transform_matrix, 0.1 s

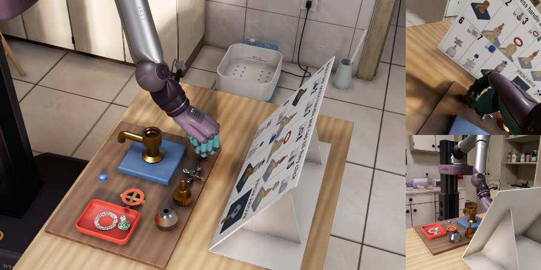R 652 -204 46, 0 0 -100, 100 -7 0, 3, tips 14 37 124, 25 57 126, 6 53 124, -10 40 65, -21 39 58. Camera 860 -1102 946, -17 72 -68, 97 25 2
matrix: 0.066 0.998 -0.001 0.652 0.998 -0.066 -0.002 -0.204 -0.002 -0.001 -1.000 0.046; gripper: 0.003; thumb: 0.014 0.037 0.124; index: 0.025 0.057 0.126; middle: 0.006 0.053 0.124; ring: -0.010 0.040 0.065; little: -0.021 0.039 0.058

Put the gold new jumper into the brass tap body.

matrix: 0.064 0.998 -0.001 0.651 0.998 -0.064 -0.002 -0.204 -0.002 -0.001 -1.000 0.053; gripper: 0.000; thumb: 0.016 0.044 0.122; index: 0.023 0.051 0.124; middle: 0.006 0.052 0.124; ring: -0.010 0.040 0.062; little: -0.020 0.039 0.055
